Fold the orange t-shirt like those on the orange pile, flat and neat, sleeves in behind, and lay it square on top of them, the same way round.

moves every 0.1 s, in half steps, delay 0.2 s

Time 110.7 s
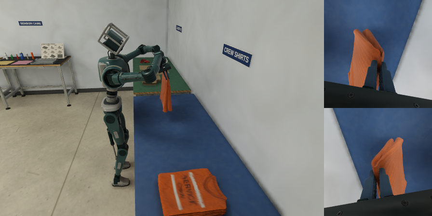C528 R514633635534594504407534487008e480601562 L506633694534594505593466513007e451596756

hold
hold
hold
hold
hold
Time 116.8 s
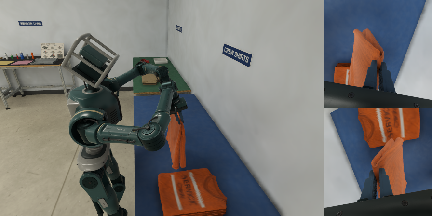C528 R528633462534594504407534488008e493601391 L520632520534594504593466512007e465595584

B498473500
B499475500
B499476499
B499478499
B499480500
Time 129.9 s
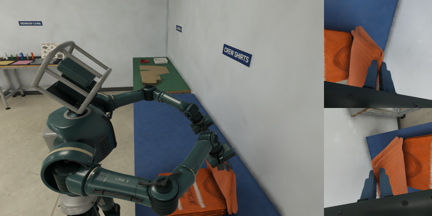C528 R578658407556582509419557487008e503617342 L569658465556582508581443512007e482611511

R464532495499500507500 L464532495499500507500
R464532495499500507500 L463532494499500507500
R466530493499500507500 L466530493499500507500
R479518497 L479520497
hold
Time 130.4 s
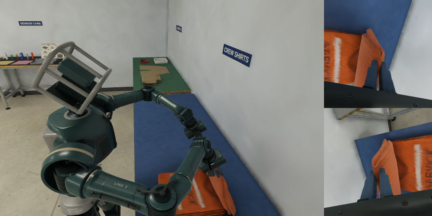C528 R568666406551586508415551487008e502620338 L559666464551586508585449513007e480613515

hold
hold
hold
hold
hold
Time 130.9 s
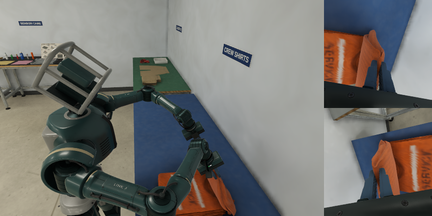C528 R566668405550587508414550487008e501621336 L558668464550586507585450513006e480614516

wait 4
R483516498 L484516497
R467532495501500499500 L466532493
R459542492500500497500 L457540494501500499500
R459540492 L460540494
R457540494 L460542494
R457542494501500499500 L457544494500500500500
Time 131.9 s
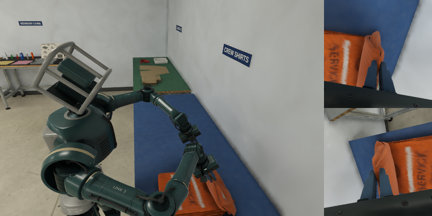C528 R561674404551586508415551487008e500624333 L552673463551586508585449513006e479616518

R457544494 L456544493500500497500
R456542493e489514482 L456542493
R456542493500500500500 L456542493
R456542493500500497500 L456542493500500500500
R456544493 L454546494501500499500
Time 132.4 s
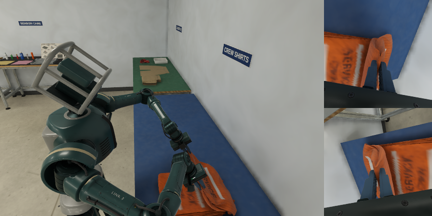C528 R549685403552585508416552487008e497629328 L541685461552585508584447513006e476622521

R457542494 L457544494
R457544494500500500500 L457542494
R456542493501500499500 L457542494500500500500
R460536494 L460538494500500497500
R463532494500500497500 L463532494
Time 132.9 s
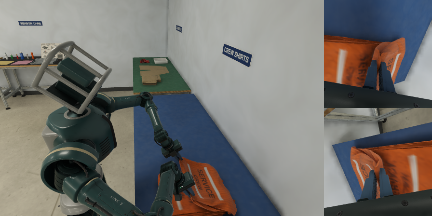C528 R538696401553584508417554487008e494635325 L529696459553584508583446513006e475628522

R464530495 L463530494501500499500
R464530495 L464530495501500499500
R464530495501500499500 L464532495
R463530494500500497500 L463530494500500497500e497518497
R463530494500500497500 L463530494
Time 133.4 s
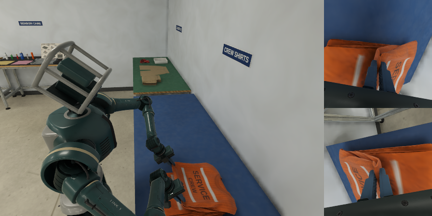C528 R528705399555583508418555488008e491641323 L519705458555583509582444513007e473635523

R464530495 L466530493
R467526495e493514499 L467526495
R467522495e494510497 L467520495501502499500
R466518496e497506500 L466518496
R467518495e515484511 L467518495500500500500
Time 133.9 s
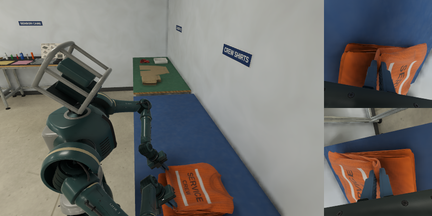C528 R519713398556582508419557488008e488646322 L510713456556582509581443513007e472641521

R481510497e519476512 L481510497
Re510486507 L493504499
hold
R500500500500500500500
R500500500
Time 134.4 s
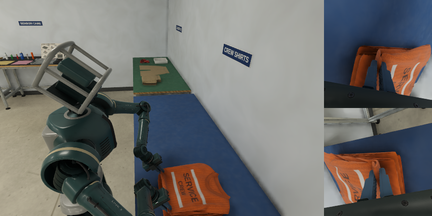C528 R513717397557582509419557488008e490644323 L504717455557582509581442512007e471644521

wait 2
R494502500e510488509 L496502499
R490506499e519476517 L490506499
R487506499e522472520 L487508499
R487506496e521472522 L489508498
R487508496e521472524 L489508498
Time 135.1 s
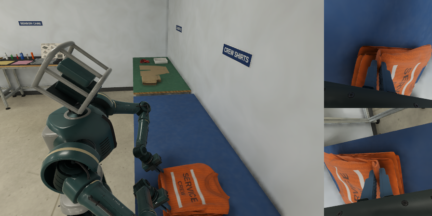C528 R512717397557582509419557488008e492642325 L503717455557582509581442512007e471645521

R490508496e520474526 L489506498
Re512484516 L490506499
R496504499
hold
hold
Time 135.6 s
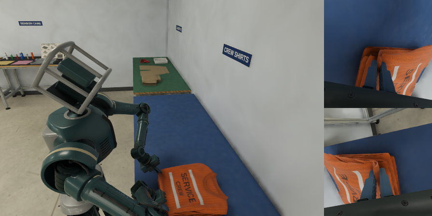C528 R509719397557581509419558488009e497635330 L500719455558581509580442512007e470646520

hold
R501500499499500501504 L501500501500500503515
R506496500499500501517 L504498501500500503519
R509494502 L509496502
R509494502 L510494501
hold
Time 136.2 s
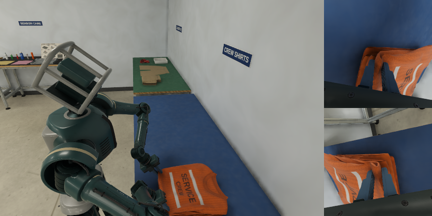C528 R509719397557582508419558488022e497635331 L500718455557582509581443512020e470646520

R501496499 L500496500
R493490499500500503500 L493490499500500503500
R486482498499500507500 L486482498499500507500
R481476497499500510500 L483478498498500509500
R481476497499500510500 L481476497498500509500
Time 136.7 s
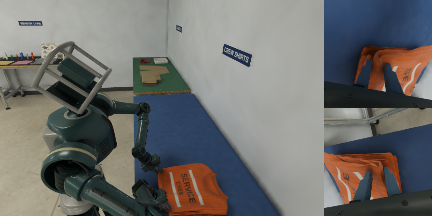C528 R510717397556582508419557488026e497634330 L501717455556582509582443512026e470645521

R481476497499500510500 L481476497499500510500
R483476498499500510504 L481474497499500510504
R483468498496500513500 L481468497498500514500
R484460497495500517503e503458494 L484460497497500519505
R484456497497500521500e500450492 L484456497495500520500
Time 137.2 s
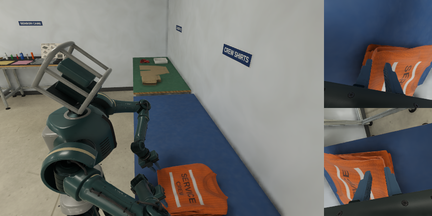C528 R505711396548587508414549487030e497628327 L496710454549587507586451513028e471641523

R486456498497498521506 L486456498497502521506
R489460498494486513500 L490460499502514515500
R494466497490472505506 L495466503507528507506
R497468497492466500500 L496470504507534504500
R498470496492464500506 L497470506507536504505
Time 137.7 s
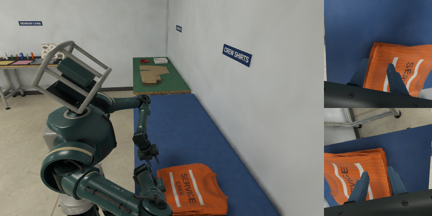C528 R501699395534594506408534482039e496617325 L492699454534594505594466509039e471633525

R497470495490464502500 L497468506507536504500
R497470495490466502506 L496468504509536502506
R497470497492466500500 L496470504509536502500
R497470497492466500506e490460493 L496470504507536504506e492462509
R496468496492464500500e487462491 L497468506507536504500
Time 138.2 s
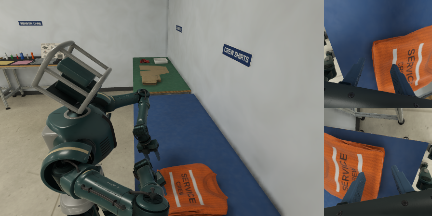C528 R500691394530595508419530450057e494608322 L491691455532595501592469476056e470624529

R496468496492464500506e485468489 L497468506509534505506
R498470496490466502500 L496470504509536505500
R498470496490466502506 L496470504509536502506
R498470496492464500500 L495470506509536502500
R496468496492464500506 L495468506507536504506
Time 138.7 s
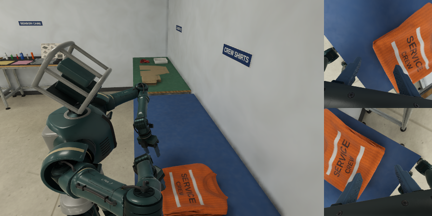C528 R499683393527596510439524424069e491599320 L490683457528596498580476445068e468615531

R496468496490466502500 L497468506507536504500
R497468495490466502506 L497470506507536504506
R498470496492464500500 L497470506509536502500
R497470495492464500505e484478491 L496468504509534502506
R497470495490464502500e486478495 L495470506509534505500
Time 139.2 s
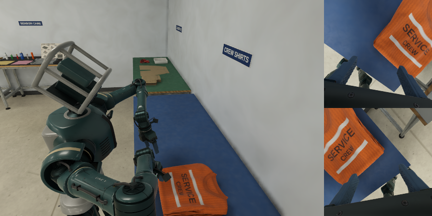C528 R498674392522597509467517407087e487593317 L489674458524597496557483420086e464609534

R497470495490466502506e487482494 L496470507509536505506
R498470496492466500500e488486495 L496468507509536502500
R498468496492466500506 L496470507509536502506
R497468495490464502500 L496470504507536504500
R497470495490464502506 L496470504509536505505
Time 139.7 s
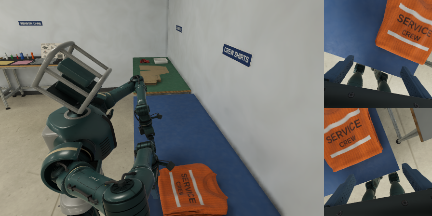C528 R497666391519598508499509400098e483588315 L488666460520598497528491404098e462604535

R497470495492466500500 L496468507510536504500
R498472496493468502500 L497472506507532504500
R498482496496480502500 L499482504504520501500e493486502
R500494500497492500500
hold
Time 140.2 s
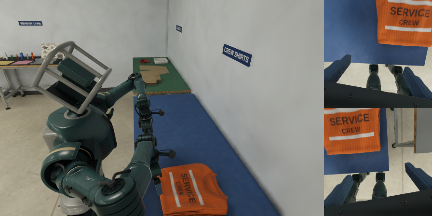C528 R496658389515599506530501405110e480586314 L486658461516599499496499400109e460600536

hold
hold
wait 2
R501502499
hold
R500500500
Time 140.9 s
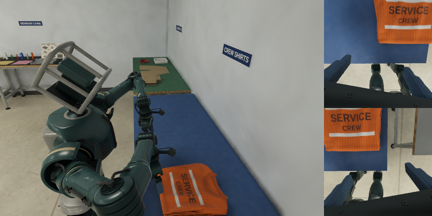C528 R496657389515599505534500406110e480586314 L486657462516599499492500400109e459599535

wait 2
R500504500 L500504500
R500516500e499510501 L500516500e500516500
R500532500e497526500 L500530500e500532500
R500544500e499542499 L499544501e500544500
R500552500e503548500 L500554500e501548501
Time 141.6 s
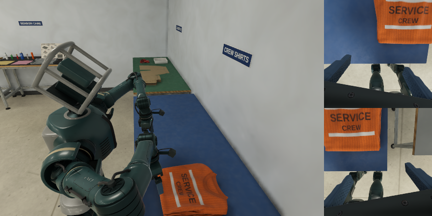C528 R496659389515599505534500406110e480586314 L486658462516599499493500400109e460600536

R500552500e503546500 L500552500e501548501
R500548500e501544501 L500546500e500544500
R500544500e500544500 L500542500e500544500
R500540500e499542499 L500540500e500542500
R500540500e499542499 L500542500e500542500
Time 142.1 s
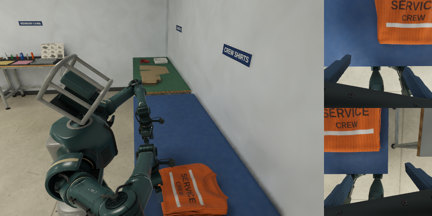C528 R496672389515599505534500406110e481598314 L486671462516599499492500400109e460613536

R500538500e499542499 L500540500e500540500
R500528500e496536499 L500528500e497536500
R500514500 L500512500
hold
hold
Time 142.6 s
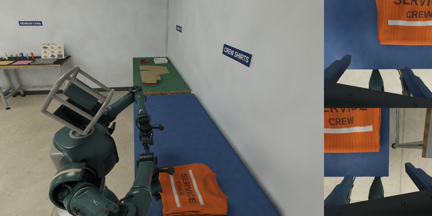C528 R496682389515599505534500406110e480609314 L486682462516599499492500400109e460624536

R500502500
L500502500
L504502498500500500494
L534506495500498497500
L569512492500496492489
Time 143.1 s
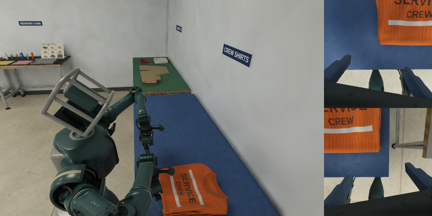C528 R496682389515599505534500406110e480610314 L486682462516599499493500400109e460624536

L586518491501494487500
L589518491501494487494
L589516488501494487500e530504476
L590514489499494486493
L590514489499494486500
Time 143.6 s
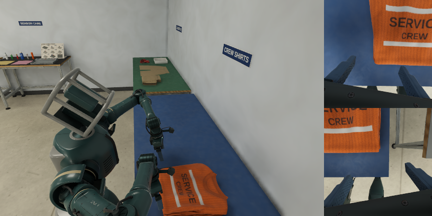C528 R496682389515599505534500406110e480610314 L505685459524597500497500400091e466627531

L590516489501494487494
L590516489501494487500
L589516491499494486494
L589514491499494486500
L589516491501494487494
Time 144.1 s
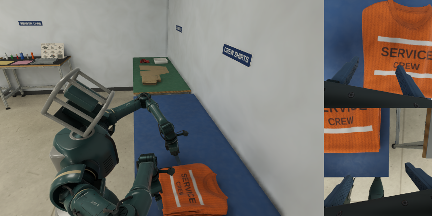C528 R496682389515599505534500406110e480610314 L529689456535594501503500400074e474629522

L582522493501494487500
L572532497501496487495
L568536502501496487500
L568538502501496490494
L568536502501496490500
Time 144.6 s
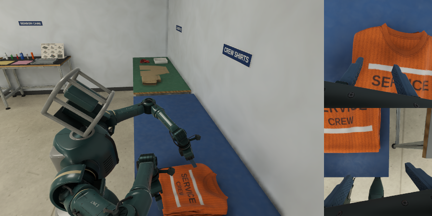C528 R496682389515599505534500406110e480610314 L551696454544590504507500400061e481634513

L568536502501496490495
L568536502501498490500
L568536502502498489494
L568536502502496489500
L564534501501496490500
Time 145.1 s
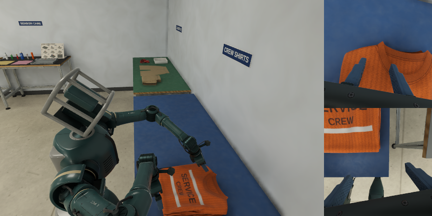C528 R496682389515599505534500406110e480610314 L569706454552585506511500401045e486642503

L541522502
L516508501
L503500500500500497500
hold
hold
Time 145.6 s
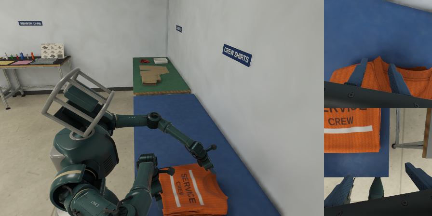C528 R496682389515599505534500406110e480610314 L580711455556583507513500401044e489648493

L507514501
L511528502
L514536502
L514534502
L507526501
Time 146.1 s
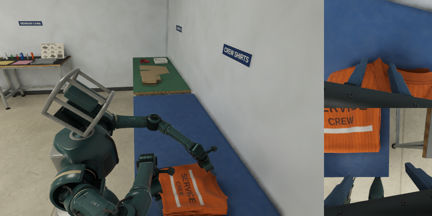C528 R496682389515599505534500406110e480610314 L581715455556582507513500401044e489650491

L501518499
L500512500
L500512500
L500516500
L500520500
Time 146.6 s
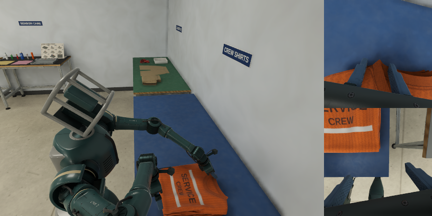C528 R496682389515599505534500406110e480610314 L583720455557582507513500401044e489654488

hold
L499520501
hold
hold
L499516501
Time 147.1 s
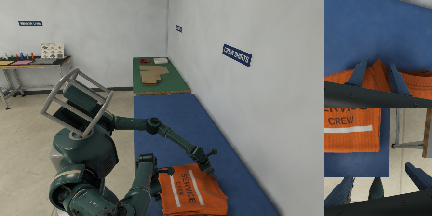C528 R496682389515599505534500406110e480610314 L583720455558582507513499401044e489655488

L499510501502500504494
hold
hold
hold
hold
L499510504501498501494
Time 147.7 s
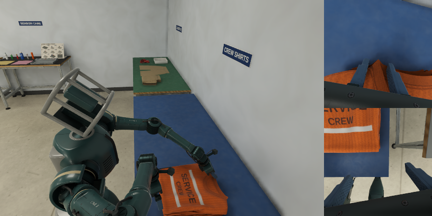C528 R496682389515599505534500406110e480610314 L583720454557582506512499401038e489655488

hold
hold
hold
L500510506501500501494
hold
hold
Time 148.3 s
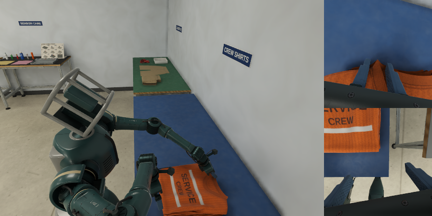C528 R496682389515599505534500406110e480610314 L583720454557582506513499401032e489655488

hold
L499510507503498503494
hold
hold
hold
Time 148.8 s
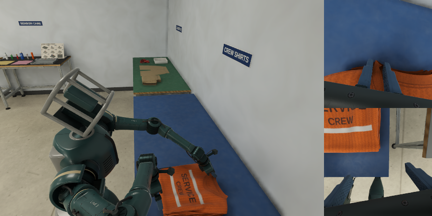C528 R496682389515599505534500406110e480610314 L583720454557582506513499401021e489655488

L497510506501500501494
hold
L499510507
hold
L499510507501498501494
hold
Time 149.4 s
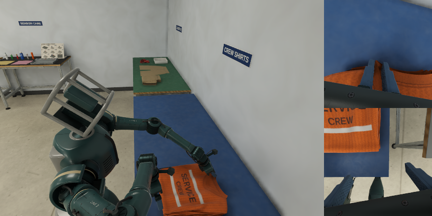C528 R496682389515599505534500406110e480610314 L583720454557582506512499401016e489655488

hold
L497510506503500503500
L497510506503500503496
hold
hold
hold
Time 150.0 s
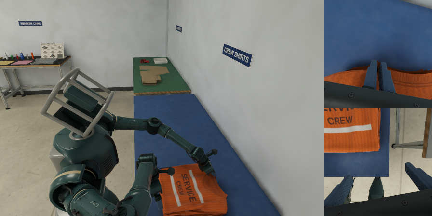C528 R496682389515599505534500406110e480610314 L583720454557582507512499401006e489654488

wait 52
L499504504
L495494503
L493482502499500504500
L493474499499500504495
L494472500500500503500
L493474499500500503500
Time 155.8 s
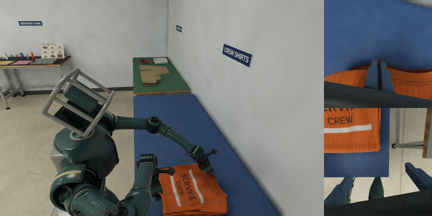C528 R496682389515599505534500406110e480610314 L582718455556583507513500401005e489653489

L494480500500500503500
L497490500
L500498500
hold
hold
